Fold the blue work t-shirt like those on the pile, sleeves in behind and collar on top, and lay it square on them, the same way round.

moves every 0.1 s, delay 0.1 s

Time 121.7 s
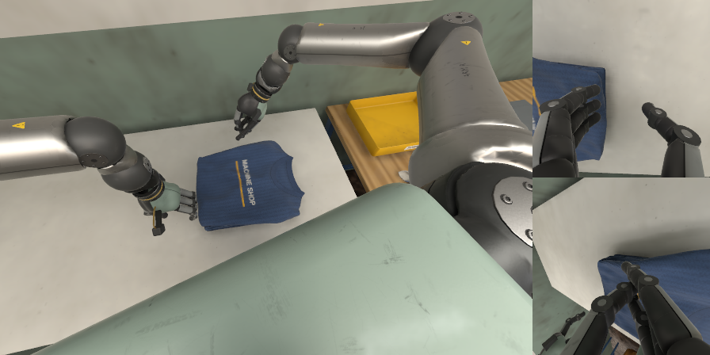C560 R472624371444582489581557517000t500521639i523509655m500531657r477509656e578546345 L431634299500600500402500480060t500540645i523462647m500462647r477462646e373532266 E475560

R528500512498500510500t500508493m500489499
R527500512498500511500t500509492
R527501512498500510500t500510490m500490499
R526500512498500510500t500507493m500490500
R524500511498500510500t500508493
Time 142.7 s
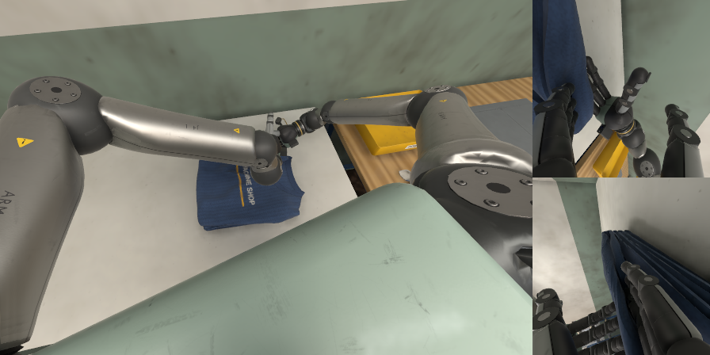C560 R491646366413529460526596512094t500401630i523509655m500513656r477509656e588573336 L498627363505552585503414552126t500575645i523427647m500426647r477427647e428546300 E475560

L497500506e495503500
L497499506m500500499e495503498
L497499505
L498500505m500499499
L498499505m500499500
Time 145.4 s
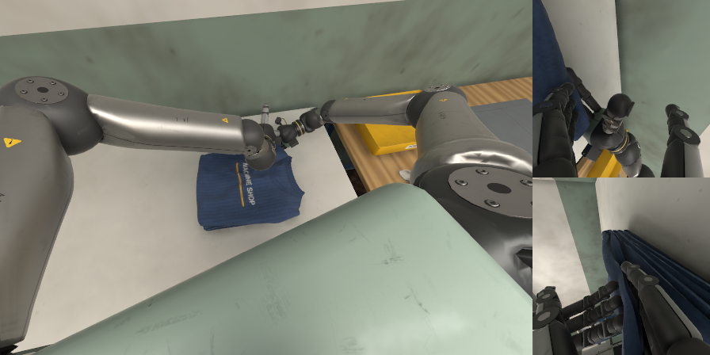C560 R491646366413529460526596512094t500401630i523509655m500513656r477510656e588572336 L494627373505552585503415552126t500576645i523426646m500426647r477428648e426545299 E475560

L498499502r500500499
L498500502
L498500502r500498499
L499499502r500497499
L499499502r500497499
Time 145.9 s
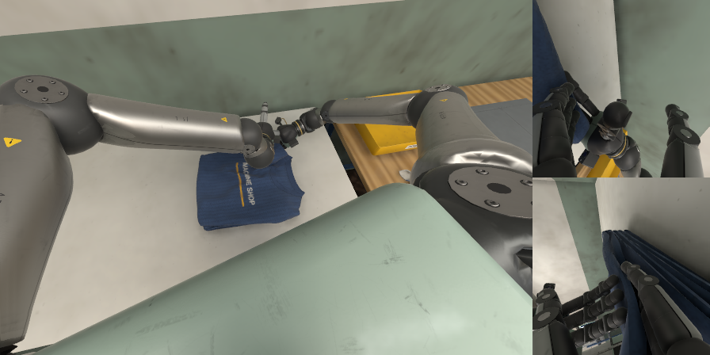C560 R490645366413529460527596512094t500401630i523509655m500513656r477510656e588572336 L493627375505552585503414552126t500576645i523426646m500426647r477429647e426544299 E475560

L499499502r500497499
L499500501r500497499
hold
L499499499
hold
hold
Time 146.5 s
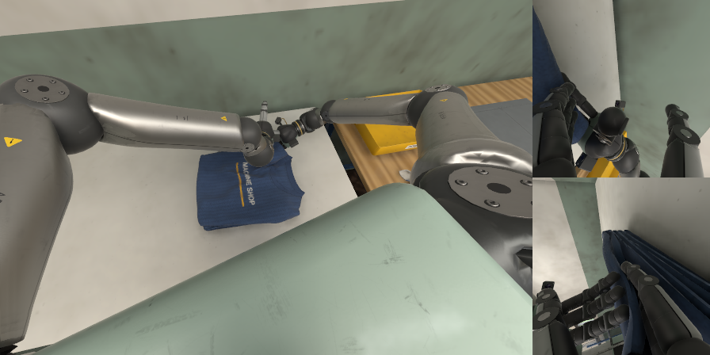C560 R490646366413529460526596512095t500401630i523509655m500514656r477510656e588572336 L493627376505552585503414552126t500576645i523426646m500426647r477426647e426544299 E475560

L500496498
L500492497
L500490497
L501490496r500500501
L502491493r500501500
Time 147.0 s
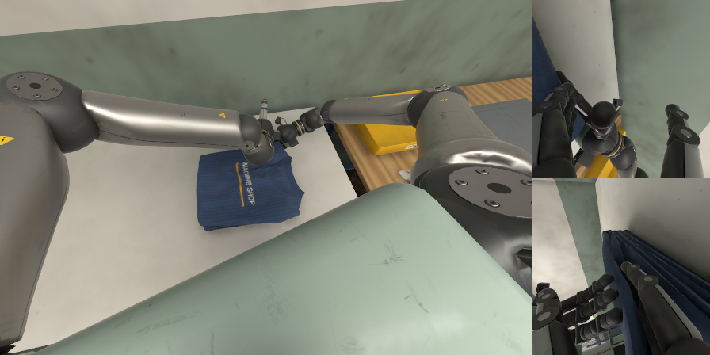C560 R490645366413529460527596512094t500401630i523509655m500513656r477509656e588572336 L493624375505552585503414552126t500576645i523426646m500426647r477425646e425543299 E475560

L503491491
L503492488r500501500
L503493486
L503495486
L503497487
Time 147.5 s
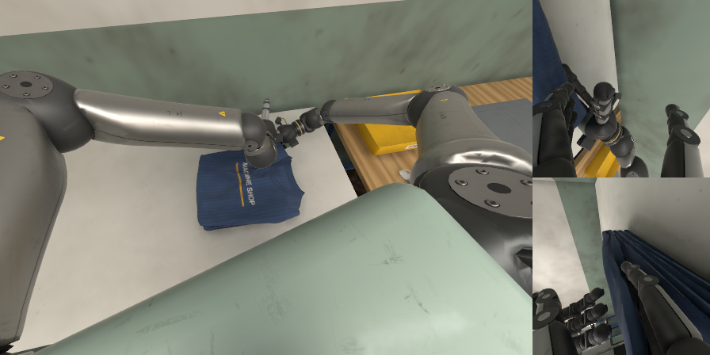C560 R490645366413529460527596512094t500401630i523509655m500513656r477509656e588572336 L495621370505552585503414552126t500576645i523426646m500426647r477426647e424543299 E475560

L504498487
L504499487
L504499488e505502501
L503500488
L503500489
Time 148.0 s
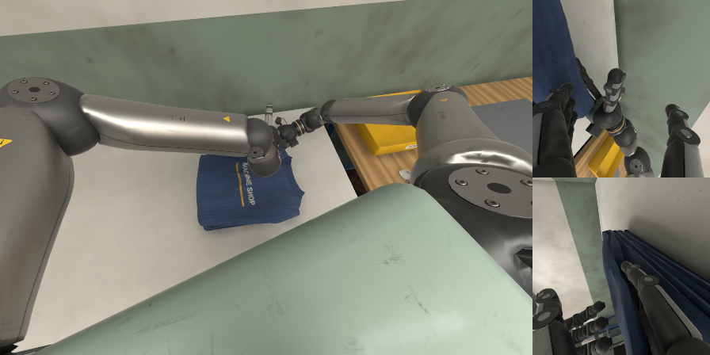C560 R490646366413529460527596512094t500401630i523509655m500513656r477509656e588572336 L497620364505552585503414552126t500576645i523426646m500426647r477426647e425545299 E475560

L502500491
L501500494
hold
hold
hold
L499501499
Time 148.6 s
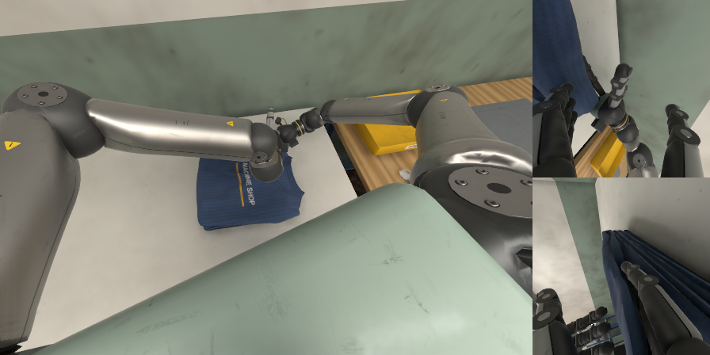C560 R490646366413529460527596512094t500401630i523509655m500513656r477509656e588572336 L498621361505552585503414552126t500576645i523426646m500426647r477426647e426547299 E475560

L499504499
L499506499
L498506499
L498506500
L498506501
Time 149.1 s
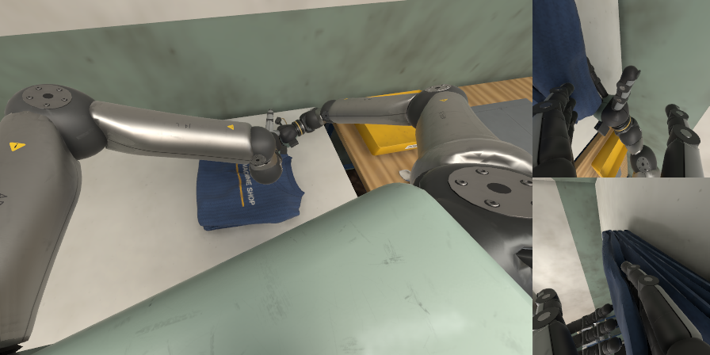C560 R490646366413529460527596512094t500401630i523509655m500513656r477509656e588572336 L497624362505552585503414552126t500576645i523426646m500426647r477426647e426547299 E475560

L498505501
L498504501
L498503501
L498502501
L498501502
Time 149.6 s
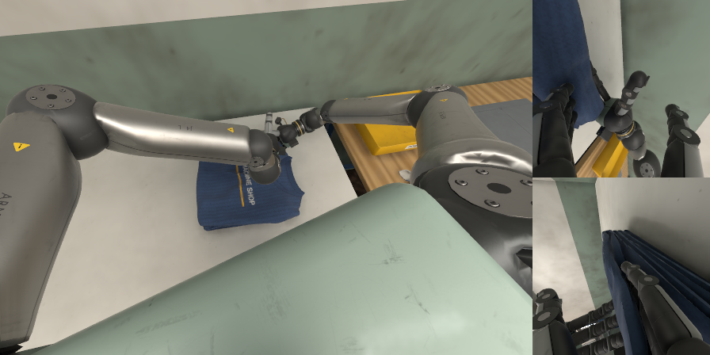C560 R490646366413529460527596512094t500401630i523509655m500513656r477510656e588572336 L497627363505552585503414552126t500576645i523426646m500426647r477426647e426547299 E475560

L498500503
L497499504i500500501
L497499505
L497499506i500501501
L497499506
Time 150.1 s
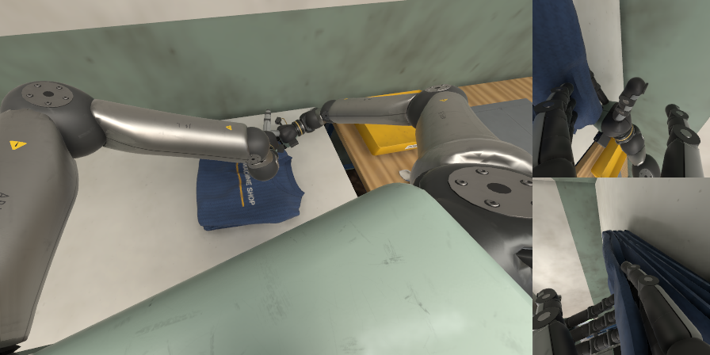C560 R490646366413529460527596512094t500401630i523509655m500513656r477510656e588572336 L496627366505552585503414552126t500576645i523425647m500426647r477426647e426546299 E475560

L497499506
L497499506
L497499506
L497500505
L497500505
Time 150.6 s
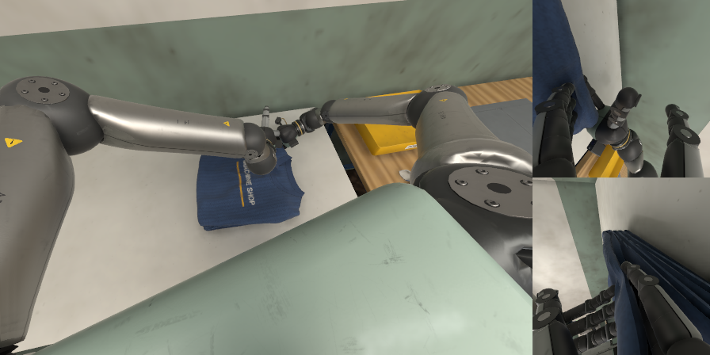C560 R490646366413529460527596512094t500401630i523509655m500513656r477511656e588572336 L494627370505552585503415552126t500576645i523426647m500426647r477426647e426545299 E475560

L497499505
L497499505
L498500505
L498500504
L498499504m500501500e498504501
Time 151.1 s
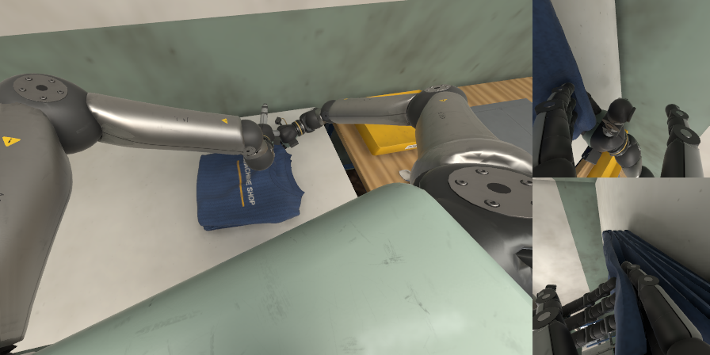C560 R490646366413529460526596512095t500401630i523509655m500514656r477511656e588572336 L493627373505552585503415552126t500576645i523426647m500426647r477426647e426544299 E475560

L497499504e495507499
L498500503e497507499
L499500501e499505499
Lm500499500
hold
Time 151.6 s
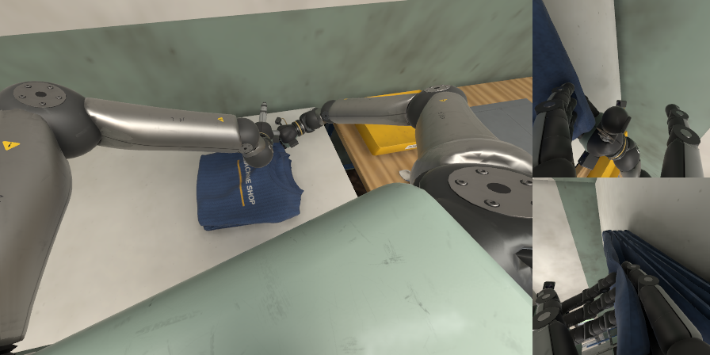C560 R490646366413529460526596512095t500401630i523509655m500514656r477510656e588573336 L493627375505552585503415552126t500576645i523426647m500426647r477425646e424546299 E475560

Lr500502500
Lr500502501
L499495499
L500488498
L500485494
L500486489
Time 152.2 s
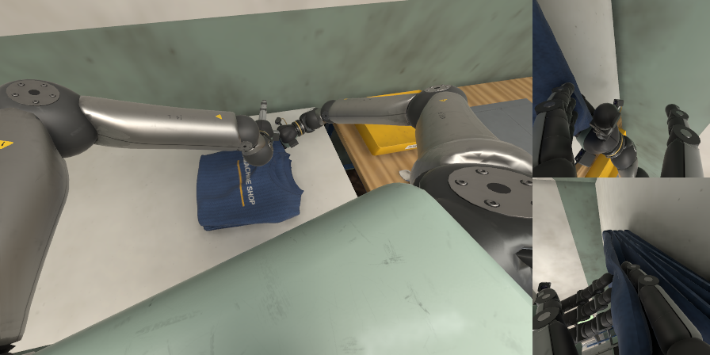C560 R490646366413529460526596512095t500401630i523509655m500514656r477510656e588572336 L493624375505552585503414552126t500576645i523426647m500426647r477426647e423546299 E475560

L499487484r500499500
L497488479
L495489475
L494492475
L492493477499500500500
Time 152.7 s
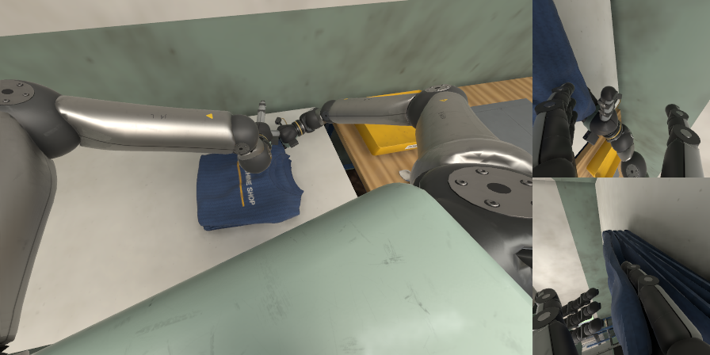C560 R491646366413529460527596512094t500401630i523509655m500513656r477510656e588572336 L491618363505552585503414552126t500576645i523426647m500426647r477426647e417545297 E475560

L491494479498500500500
L489495480498500500500e490499497
L488496479497500501500e492498497
L486496479497500501500
L485496480497499500500
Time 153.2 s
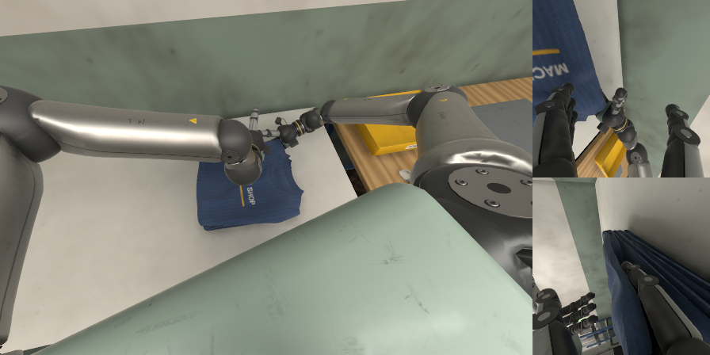C560 R491646366413529460527596512094t500401630i523509655m500513656r477510656e588572336 L485616353505556583504417556126t500576645i523426647m500426647r477426647e411545295 E475560

L484496481497499500500
L482496481497500500500e486490495
L481497482498500500500e488481494
L480497483498500500500e487481494
L480497484497500501500
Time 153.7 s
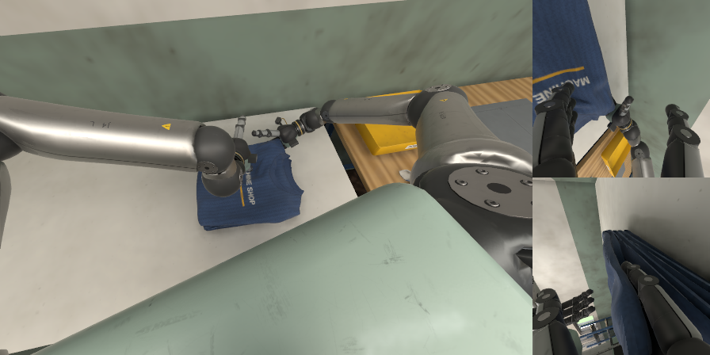C560 R491645366413529460527596512094t500401630i523509655m500513656r477510656e588572336 L476615344505559580503419559126t500576645i523426647m500426647r477426647e406541293 E475560

L479498486497500501500
L479499487498500500500
L480498488498499500500
L481498490498500500500
L482499491498500500500
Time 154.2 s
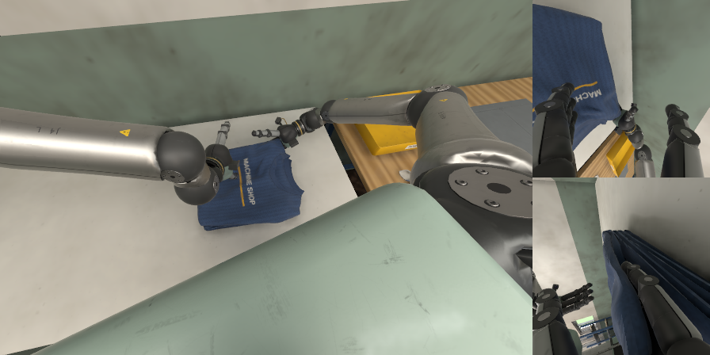C560 R491646366413529460527596512094t500401630i523509655m500513656r477510656e588572336 L465614337505563577504423563126t500576645i523426647m500426647r477426647e393537286 E475560

L487500493
L495499496
hold
L500499499
hold
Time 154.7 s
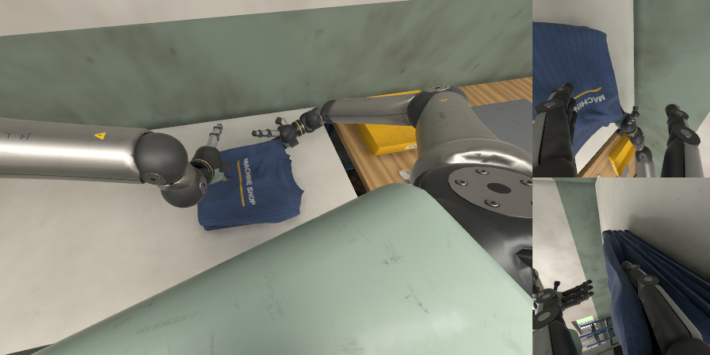C560 R491646366413529460527596512094t500401630i523509655m500513656r477510656e588572336 L461614336505564577504423564126t500576645i523426647m500426647r477426647e389537283 E475560

hold
hold
R503499499
R507499500
R509499501500501500500
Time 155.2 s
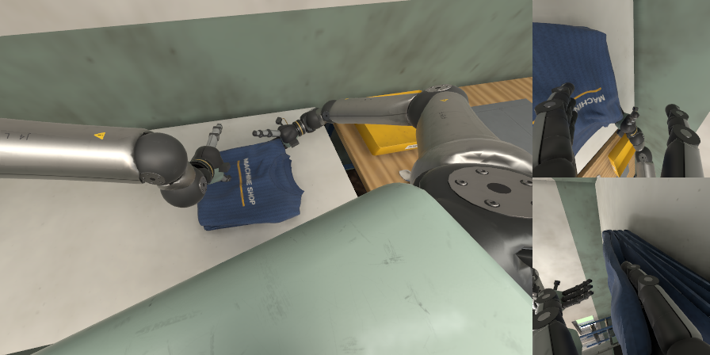C560 R492646366413529460527596512094t500401630i523509655m500513656r477510656e588572336 L461614336505564577504423564126t500576645i523426647m500426647r477426647e390537283 E475560

R510499501
R510499501
R510499501
R511500501500501500500
R511500501
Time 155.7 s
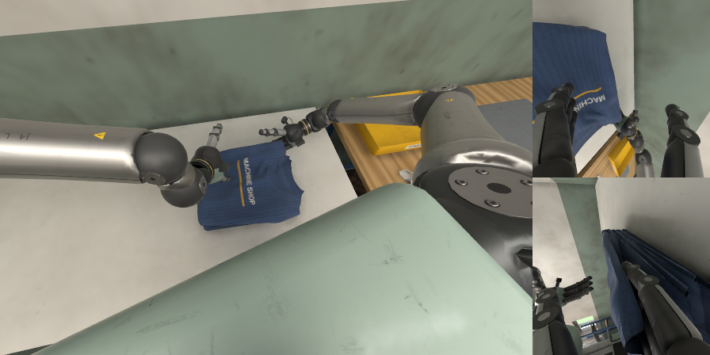C560 R498646368412529461527596511094t500401630i523509655m500513656r477509656e591571335 L461614336505564577504423564126t500576645i523426647m500426647r477426647e389537283 E475560

R511499501501501500500
R512499501
R512499502500501500500
R512499502
R512499501
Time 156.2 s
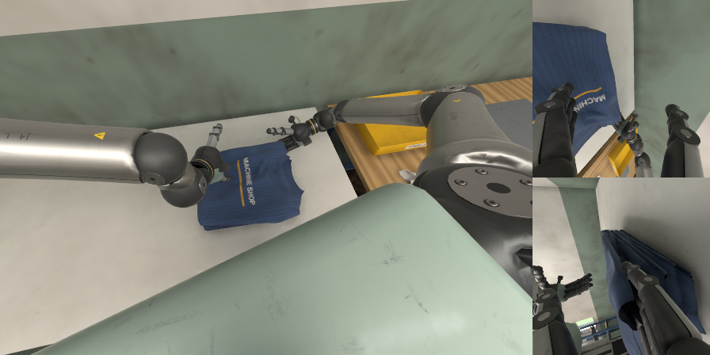C560 R504646369412529463527596511094t500401630i523509655m500513656r477509656e594570333 L461614336505564577504423564126t500576645i523426647m500426647r477426647e389537283 E475560

R512500501500501500500
R512499502
R513499502
R513499502500501500500
R512499501
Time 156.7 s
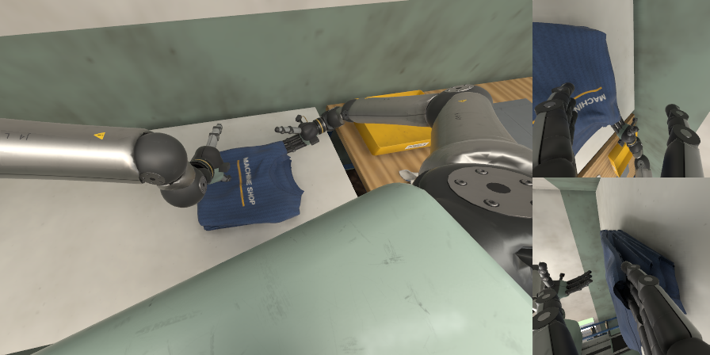C560 R511646371411529464527596511094t500401630i523509655m500513656r477509656e596570332 L461614336505564577504423564126t500576645i523426647m500426647r477426647e389537283 E475560

R511499501
R511499502500501500500
R512499502
R512499501
R511499501500501500500
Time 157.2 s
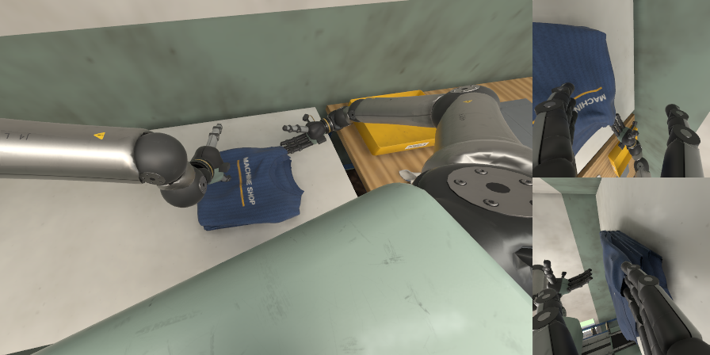C560 R518646372411529466527596510094t500401630i523509655m500513656r477509656e598569331 L461614336505564577504423564126t500576645i523426647m500426647r477426647e389537283 E475560

R511499501
R511499501
R510499502501501500500
R509499501
R509499501
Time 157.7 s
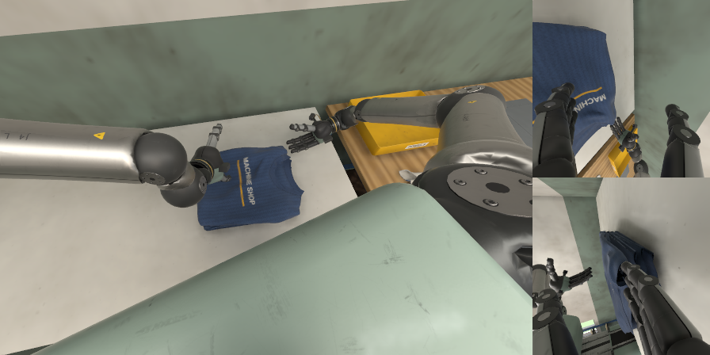C560 R523646374410529467527596510094t500401630i523509655m500513656r477509656e599569330 L461614336505564577504423564126t500576645i523426647m500426647r477426647e389537283 E475560

R508499501
R507499501500501500500
R504499500
hold
hold
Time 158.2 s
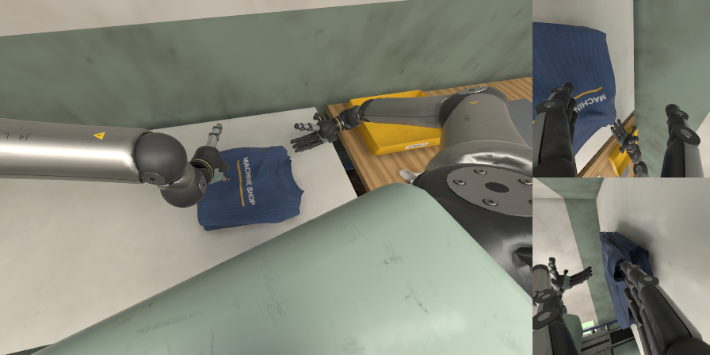C560 R527646375410529468527596510094t500401630i523509655m500513656r477509656e600569330 L461614336505564577504423564126t500576645i523426647m500426647r477426647e389537283 E475560

R502497492500501499500
R505496484
R508495480500502500500
R509495478500502500500
R509496475500503500500
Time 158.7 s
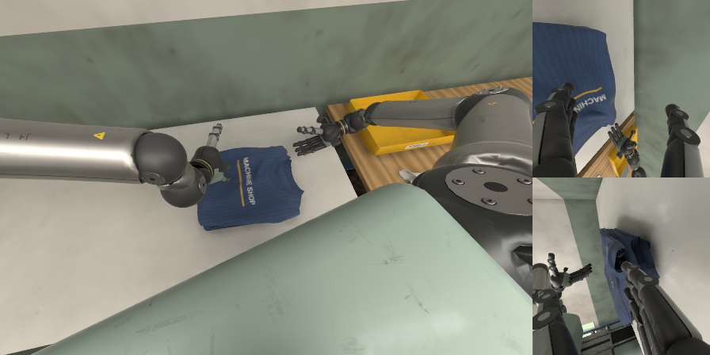C560 R529645369409529470528596509094t500401630i523509655m500513656r477509656e605566326 L461614336505564577504423564126t500576645i523426647m500426647r477426647e389537283 E475560

R509496473500503500500
R509495472500503500500
R509496470500503500500
R509497468500503499500
R509497468501503499500
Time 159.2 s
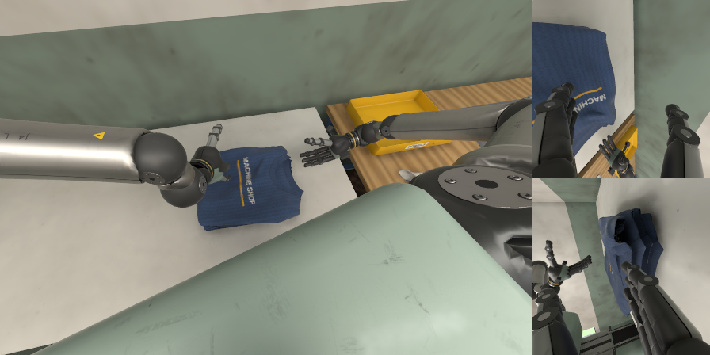C560 R534644354408530476529595507094t500401630i523509655m500513656r477509656e616560315 L461614336505564577504423564126t500576645i523426647m500426647r477426647e389537283 E475560

R509497467501504500500
R509498464500504500500
R508499463500503499500
R506499463500503499500
R506500462500503499500
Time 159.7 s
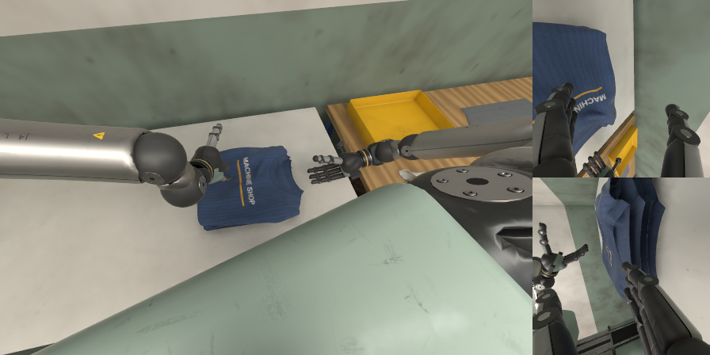C560 R539643336407532482531595506094t500401630i523509655m500513656r477509656e624552304 L461614336505564577504423564126t500576645i523426647m500426647r477426647e389537284 E475560

R506501462500503499500
R506502462500503498500
R505503462500503498500
R504503465501503499500
R503504467500503499500
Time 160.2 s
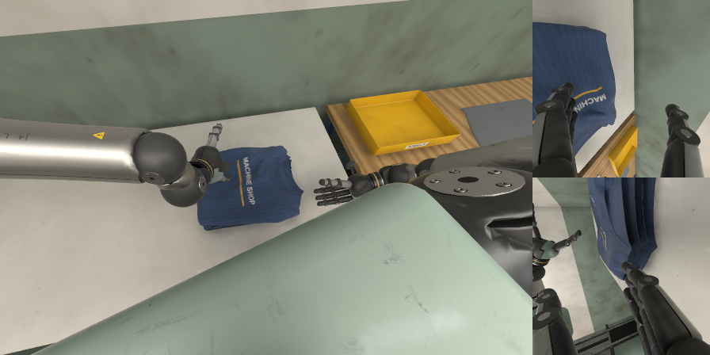C560 R542644316407535488534594504094t500401630i523509655m500513656r477509656e628545296 L461614336505564577504423564126t500576645i523426647m500426647r477426647e389537284 E475560

R501504470500503498500
R499505473
R494508475500502499500
R489510477500502499500
R487511479500501498500
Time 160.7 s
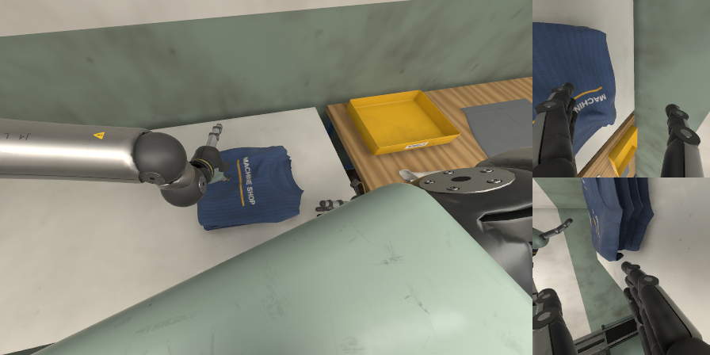C560 R541649301407537493537593503094t500401630i523509655m500513656r477509656e628544295 L461614336505564577504423564126t500576645i523426647m500426647r477426647e389538284 E475560

R486511480500501498500
R486510483
R488510486500501499500
R493505492
R497501497
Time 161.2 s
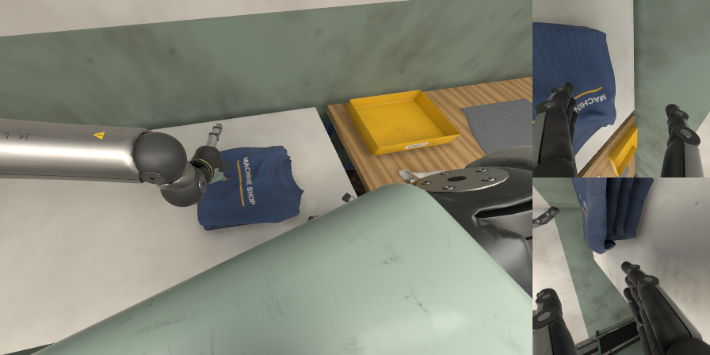C560 R535654293408539494539592502094t500401630i523509655m500513656r477509656e626551299 L461614336505564577504423564126t500576645i523426647m500426647r477426647e389538284 E475560

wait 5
R500500499
hold
hold
hold
R498500499 L502500499499503501500
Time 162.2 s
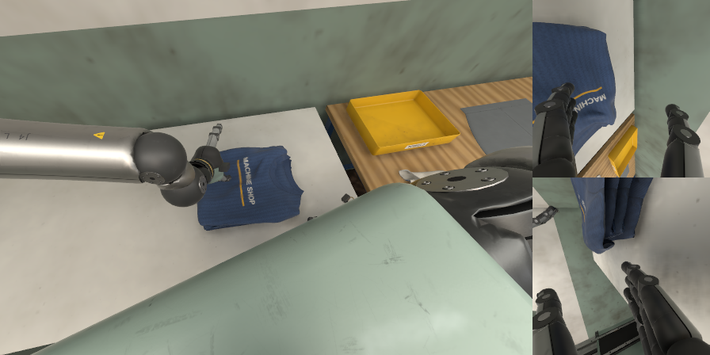C560 R535654293408539494539592502094t500401630i523509655m500513656r477509656e626551299 L461614336505564577504423564126t500576645i523426647m500426647r477426647e389537284 E475560

R496501498 L505501500499506501500
R495501498 L507501500499507501500
R494501498500499499500 L508501500499508501500
R494502499 L509501500499509500500
R494502499 L509501500499510500500
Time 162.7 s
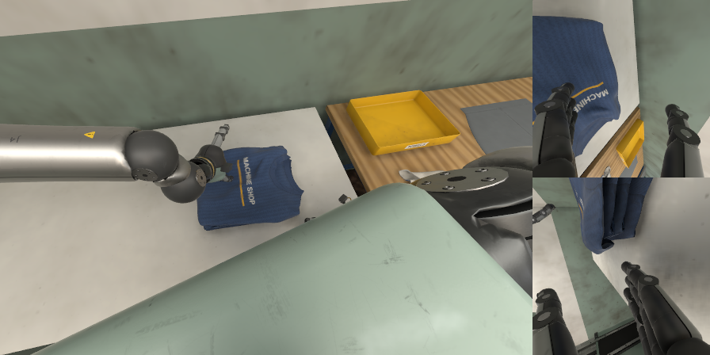C560 R532655293408540493540592503094t500401630i523509655m500513656r477509656e626552300 L465615337512566574513425565126t500576645i523426647m500426647r477426647e385539281 E475560

R493502499 L509501500498511501500e490502493
R493501499501499499500 L510502500498511501500e493500493
R493501499 L511502499498511501500e494503495
R493502499500499499500 L511502499498512501500e494504495
R492502499 L511501499498512501500
